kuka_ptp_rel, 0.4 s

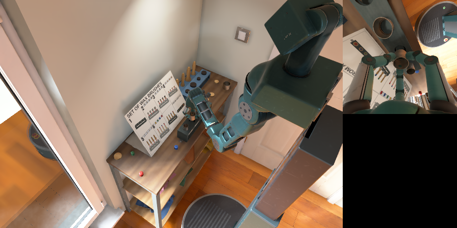R joints 26 11 96 -19 -72 -150, 443 -214 129, 0 0 -100, -57 82 0, 29, tips 0 -20 151, 21 12 152, -21 12 151. Torso joints 841. Base. Camera -23 588 1233, 39 -51 -77, -79 -62 1

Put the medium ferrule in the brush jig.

PTP_REL {A1 -0.09, A2 0.04, A3 -3.19, A4 -0.82, A5 2.79, A6 1.00}
GRIP(14.0)
